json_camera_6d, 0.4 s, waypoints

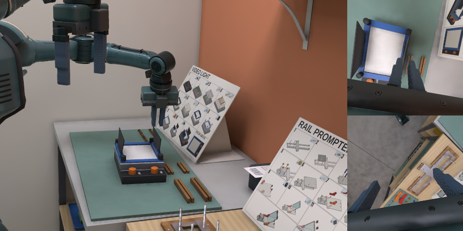R -164 -78 881, -4 96 27, 37 -24 90, 110. L -52 21 1569, -9 85 52, 98 -3 22, 13. Base. Camera 620, 4 -96 -28
{"right": {"position": [-0.164, -0.078, 0.881], "rotation": [-0.930, -0.137, 0.341, 0.365, -0.240, 0.899], "gripper": 0.110}, "left": {"position": [-0.052, 0.021, 1.569], "rotation": [-0.200, -0.526, 0.827, 0.975, -0.027, 0.219], "gripper": 0.013}, "base": [0.000, 0.000, 0.000]}

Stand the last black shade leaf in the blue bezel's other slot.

{"right": {"position": [-0.164, -0.078, 0.881], "rotation": [-0.930, -0.137, 0.341, 0.365, -0.240, 0.899], "gripper": 0.110}, "left": {"position": [-0.074, 0.008, 1.560], "rotation": [-0.206, -0.476, 0.855, 0.975, -0.027, 0.220], "gripper": 0.024}, "base": [0.000, 0.000, 0.000]}
